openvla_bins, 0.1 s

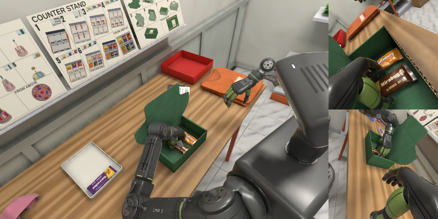R 370 -33 969, -4 73 68, -96 16 -23, 80, tips 15 -1 124, 21 94 125, 4 94 125, -13 95 122, -28 96 107. L 67 175 959, 6 71 70, -67 55 -50, 57, tips 14 -10 125, 21 -82 125, 4 -82 126, -13 -79 121, -27 -78 109. Base. Camera 816, -6 -72 -70

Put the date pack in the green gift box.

128 128 128 128 128 128 212 128 128 128 128 128 128 128 128 128 128 128 128 128 128 128 128 120 120 128 128 128 155 128 128 128 128 128 128 128 128 128 128 128 128 128 128 128 128 128 128
